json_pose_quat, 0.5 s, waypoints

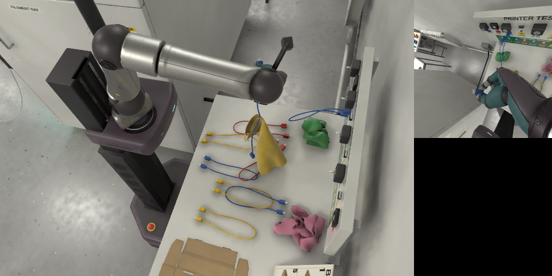R 473 116 525, -66 64 -38, 68 30 -67, 0, tips 15 38 124, 16 59 126, 7 45 62, -10 43 55, -22 42 50. Base. Camera 635 -531 1276, -27 45 -85, 94 30 -14
{"arm": {"position": [0.473, 0.116, 0.525], "rotation": [0.556, -0.593, -0.583, 0.013], "gripper": 0.000, "thumb": [0.015, 0.038, 0.124], "index": [0.016, 0.059, 0.126], "middle": [0.007, 0.045, 0.062], "ring": [-0.010, 0.043, 0.055], "little": [-0.022, 0.042, 0.050]}, "base": [0.000, 0.000, 0.000]}

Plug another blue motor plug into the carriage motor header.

{"arm": {"thumb": [0.020, 0.061, 0.115], "index": [0.020, 0.037, 0.116], "ring": [-0.010, 0.044, 0.055]}}
